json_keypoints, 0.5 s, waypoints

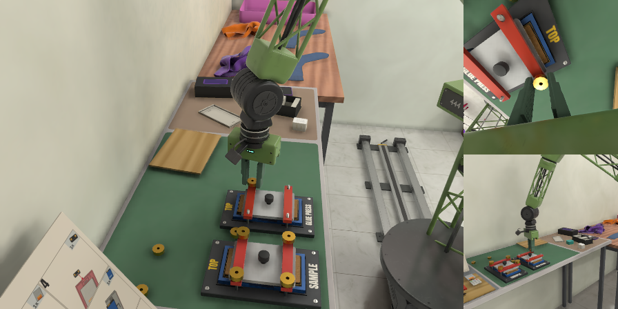R 834 -10 865, 0 0 -100, 74 -67 0, 24. Base. Camera 1140 674 1470, -29 -77 -57, -94 34 0
{"arm": {"points": [833.7, -10.2, 984.7, 817.4, 4.3, 864.7, 850.1, -25.1, 864.7]}, "base": [0.0, 0.0, 0.000]}

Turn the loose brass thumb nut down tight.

{"arm": {"points": [832.7, -10.3, 984.7, 810.8, 9.0, 864.6, 854.8, -30.1, 864.7]}, "base": [0.0, 0.1, 0.000]}
